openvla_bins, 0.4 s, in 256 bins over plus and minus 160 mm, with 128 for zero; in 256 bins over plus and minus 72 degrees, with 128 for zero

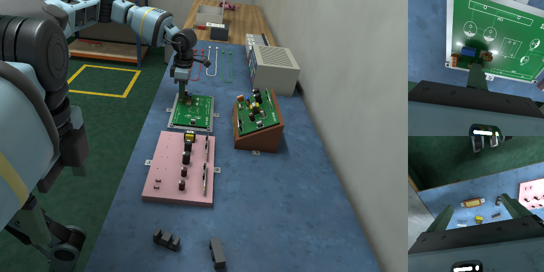R -199 87 401, -9 80 59, 5 -59 81, 110. L -85 -154 1090, -9 81 59, -6 58 -81, 0. Base. Camera 545, 9 -80 -59

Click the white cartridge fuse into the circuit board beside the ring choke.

128 128 128 128 128 128 255 131 117 100 128 134 133 0 128 128 128
